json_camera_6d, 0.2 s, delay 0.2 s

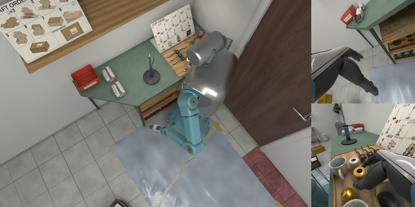R 361 -443 2044, -13 90 42, -98 -18 10, 32, tips 15 14 124, 15 79 126, 6 43 74. L 19 223 1828, 3 36 93, 89 42 -19, 96, tips 15 12 123, 21 -106 124, 4 -106 125. Base. Camera 2586, -3 -36 -93
{"right": {"position": [0.361, -0.443, 2.044], "rotation": [-0.167, 0.395, -0.903, -0.978, -0.185, 0.100], "gripper": 0.032, "thumb": [0.015, 0.014, 0.124], "index": [0.015, 0.079, 0.126], "middle": [0.006, 0.043, 0.074]}, "left": {"position": [0.019, 0.223, 1.828], "rotation": [0.459, -0.834, 0.306, 0.888, 0.417, -0.194], "gripper": 0.096, "thumb": [0.015, 0.012, 0.123], "index": [0.021, -0.106, 0.124], "middle": [0.004, -0.106, 0.125]}, "base": [0.000, 0.000, 0.000]}

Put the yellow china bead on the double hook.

{"right": {"position": [0.361, -0.443, 2.045], "rotation": [-0.169, 0.396, -0.903, -0.977, -0.185, 0.102], "gripper": 0.024, "thumb": [0.015, 0.020, 0.124], "index": [0.015, 0.073, 0.126], "middle": [0.006, 0.043, 0.074]}, "left": {"position": [0.019, 0.223, 1.828], "rotation": [0.459, -0.834, 0.306, 0.888, 0.417, -0.194], "gripper": 0.096, "thumb": [0.015, 0.012, 0.123], "index": [0.021, -0.106, 0.124], "middle": [0.004, -0.106, 0.125]}, "base": [0.000, 0.000, 0.000]}
